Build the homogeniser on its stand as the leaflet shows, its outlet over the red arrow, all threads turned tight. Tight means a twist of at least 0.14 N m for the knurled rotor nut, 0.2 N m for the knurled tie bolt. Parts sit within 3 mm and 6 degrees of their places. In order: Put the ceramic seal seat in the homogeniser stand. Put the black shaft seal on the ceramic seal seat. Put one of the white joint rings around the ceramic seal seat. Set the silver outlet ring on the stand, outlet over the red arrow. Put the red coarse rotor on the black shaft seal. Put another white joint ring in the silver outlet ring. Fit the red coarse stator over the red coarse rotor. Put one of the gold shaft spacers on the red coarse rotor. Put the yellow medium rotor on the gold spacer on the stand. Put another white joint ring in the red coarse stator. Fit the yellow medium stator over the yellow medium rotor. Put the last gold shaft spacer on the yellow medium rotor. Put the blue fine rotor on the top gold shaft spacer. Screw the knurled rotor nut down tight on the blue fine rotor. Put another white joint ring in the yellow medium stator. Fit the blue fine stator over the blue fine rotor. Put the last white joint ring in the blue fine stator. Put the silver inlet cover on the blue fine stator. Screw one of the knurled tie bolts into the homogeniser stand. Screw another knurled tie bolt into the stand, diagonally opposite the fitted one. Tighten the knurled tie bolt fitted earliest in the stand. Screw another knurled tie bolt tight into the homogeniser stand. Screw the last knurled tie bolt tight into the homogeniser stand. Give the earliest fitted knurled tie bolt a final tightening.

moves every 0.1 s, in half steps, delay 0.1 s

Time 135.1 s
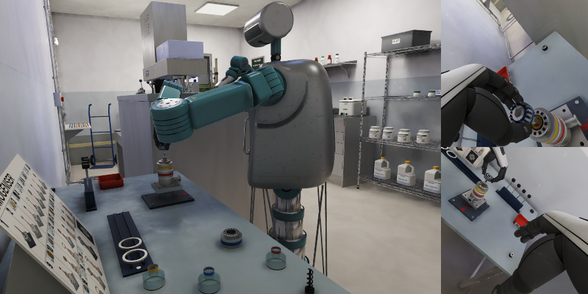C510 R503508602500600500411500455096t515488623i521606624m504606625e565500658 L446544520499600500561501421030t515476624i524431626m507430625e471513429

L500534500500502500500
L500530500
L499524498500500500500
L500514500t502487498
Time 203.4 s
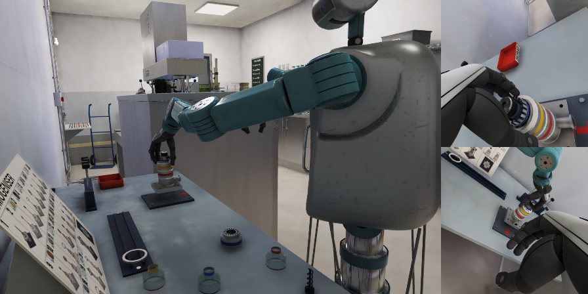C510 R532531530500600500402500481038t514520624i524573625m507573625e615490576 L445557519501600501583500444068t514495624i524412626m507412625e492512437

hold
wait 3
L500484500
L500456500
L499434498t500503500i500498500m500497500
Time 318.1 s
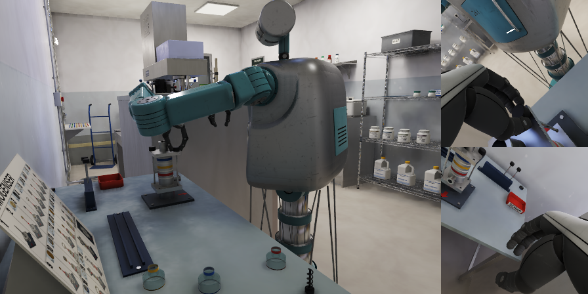C510 R499531599500600500402500482038t514520624i524573625m507573625e583490645 L457543516500600501405500469020t517470624i524435625m506436626e454509445

L501500496498382501500i500499500m500498500e541466397
L501500498500378500500
L502500499500384500500i500501500
L502500499500388500500t499498500m500503500
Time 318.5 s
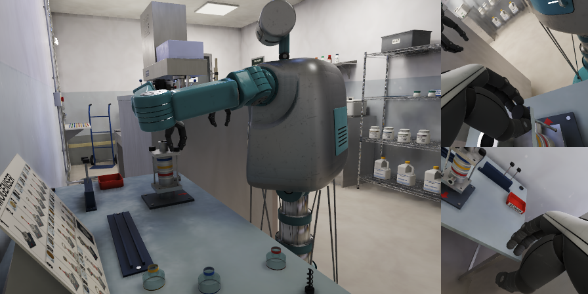C510 R499531599499600500402499481038t514520624i524573625m507573625e583490645 L457543516499600499455499410022t516471624i524434625m506434625e463502426

L502500499502394499500t499499500i500504501m500505500
L502500499502402501500m500505500
L500500500502434501500t500496499i500500499m500502499
L500500500502502499500t501484495i499505497m500507496
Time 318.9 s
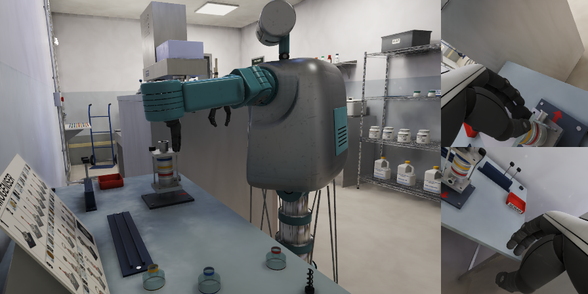C510 R499531599499600500402499481038t514520624i524573625m507573625e583490645 L458543515500600499519499402020t515471625i524436626m506436626e467499420

L498500499500564500500t503475491i499508496m499511494
L498500501500594500500t503478492
L499498502500604500500t502476491i498510497m499513495
L499498502500612500500t501474489i498512496m500514494
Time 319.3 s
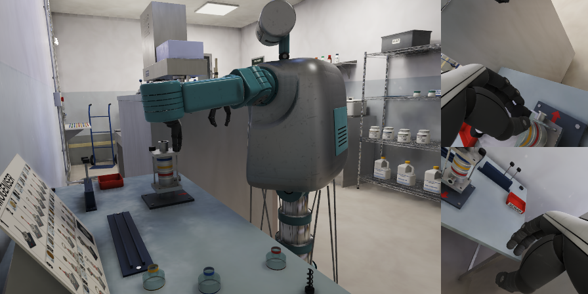C510 R499531599500600500402500481038t514520624i524573625m507573625e583490645 L458544515500600499492499400016t517468624i524436624m506437625e466500422

L499498502500620500500t501472489i498513496m500514494
L501498502500624500500t500484495i499507498m500508497e450532602
L501498504500626500500t500499500i500501500m500501500
L501498502500582500500t500501500i500499500m500499500
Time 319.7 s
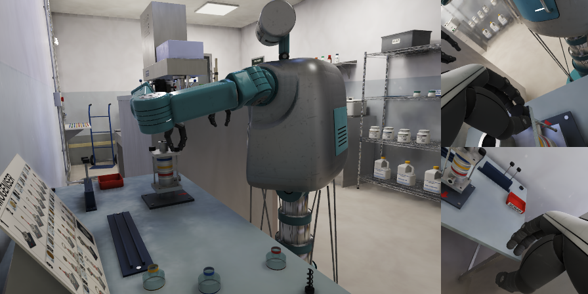C510 R499531599500600500402500481038t514520624i524573625m507573625e583490644 L457543515500600500415500448016t518468624i524436625m505437625e455508443

L502498501498488501500t499501500i500498500m500498500
L502500499498410501500
L501500498498380501500e543468396
L501500498500380500500t500499499
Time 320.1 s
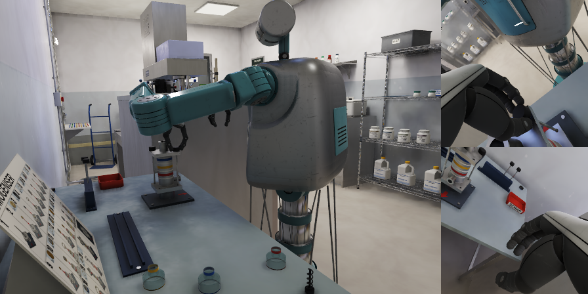C510 R499531599500600500402500481038t514520624i524573625m507573625e583490644 L457543516499600500425499434021t517471624i524434625m505435625e459506434

L502498499502384499500
L502500499502390499500t498500500i500501501m501503500
L502500499502398499500t498501501i500503501m501505500
L502500501502404499500m501505500
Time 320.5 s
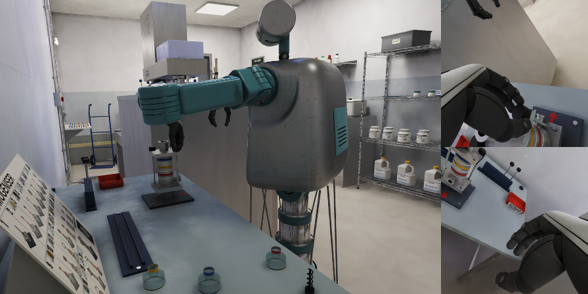C510 R499531599499600500402499481038t514520624i524573625m507573625e583490645 L457543515500600499497499400021t516471624i524434625m506436626e467499421

Lt500501500i500503500m500500499
L500500500500518500500t501488497i499505498m500506497
L498502499498574501500t502476492i498510496m499511495
L498500499500598500500t503472489i498513495m499515493
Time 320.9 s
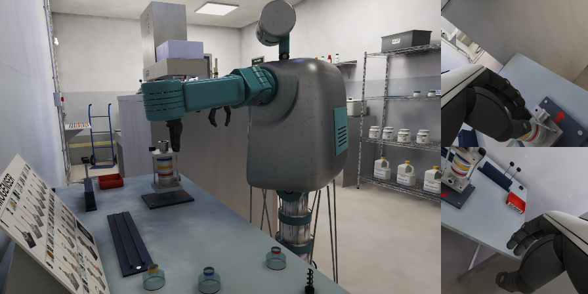C510 R499531599500600500402500481038t514520624i524573625m507573625e583490645 L458543516500600499514499401018t516470624i524437625m506436625e467499421

L498498501502604499500t502472488i498514495m499516493
L498498501502612499500
L499498502500620500500t500474490m500514494e450532587
L499498502500624500500t500488496i499506498m500507497
